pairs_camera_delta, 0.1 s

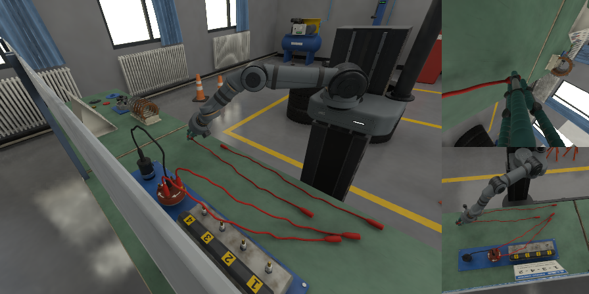R -169 -61 1102, -42 32 85, -90 -4 -43, 20. Base. Camera 619, -7 -82 -57

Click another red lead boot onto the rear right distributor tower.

position x=-4 y=-8 z=-31 rotation rx=-4.0 ry=+2.7 rz=+0.9 grip=-20 | base forward=+0 left=+0 turn_left=+0.0
